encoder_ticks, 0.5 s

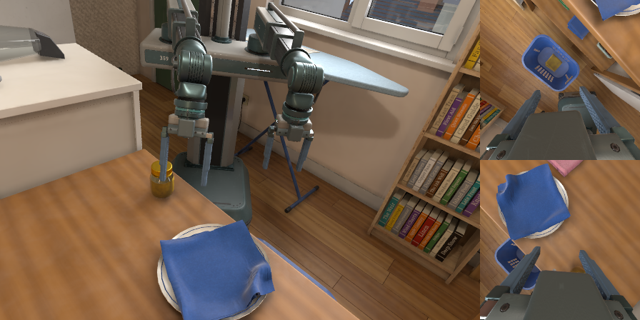R joints -10 125 125 -5 -69 15, 779 -58 117, 37 -2 -93, -7 -100 0, 80. L joints 2 93 124 0 -90 0, 668 189 100, 0 0 -100, 3 -100 0, 80. Torso joints 590. Camera 1319 -5 545, -82 10 -56, 3 99 13
1930,125,125,1986,1264,2224,80,2067,93,124,2048,1024,2049,80,590

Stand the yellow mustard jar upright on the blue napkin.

1999,83,83,2049,1265,2054,80,2067,94,124,2048,1024,2049,80,590
